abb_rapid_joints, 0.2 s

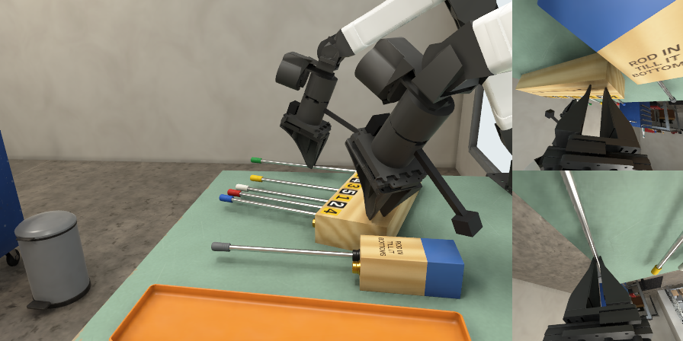R joints -14 25 95 39 94 10, 469 -402 32, 34 -15 -93, 41 91 0, 7. L joints 47 26 91 26 81 -12, 382 -76 63, 28 -55 -79, 89 46 0, 22. Camera 494 493 331, 11 -94 -33, -99 -9 -5
T_ROB_R: MoveAbsJ [-13.5,24.6,95.1,39.0,93.8,10.2], vmax, fine, tool0;
T_ROB_R: g_MoveTo 7.0;
T_ROB_L: MoveAbsJ [47.3,26.3,90.8,26.0,80.7,-12.0], vmax, fine, tool0;
T_ROB_L: g_MoveTo 22.2;

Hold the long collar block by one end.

T_ROB_R: MoveAbsJ [-13.2,21.6,99.3,37.5,93.8,10.5], vmax, fine, tool0;
T_ROB_R: g_MoveTo 0.0;
